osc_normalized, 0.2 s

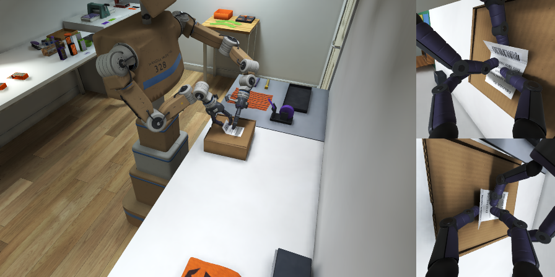R 404 9 115, 47 26 -84, 86 7 50, 18, tips 0 -18 146, 0 16 147. L 448 1 118, -3 -69 -72, -24 70 -67, 57, tips 0 35 146, 0 -38 147. Base. Camera 731 -1049 947, -29 71 -64, 93 38 0

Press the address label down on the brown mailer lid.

[0.000, 0.000, 0.000, 0.000, 0.000, 0.000, 0.72, 0.000, 0.000, 0.000, 0.000, 0.000, 0.000, 0.002, -0.004, 0.004, 0.000, 0.000, 0.000, -0.07, 0.000, 0.014, -0.003, 0.000, 0.000, 0.000, 0.000, 0.000, 0.000]
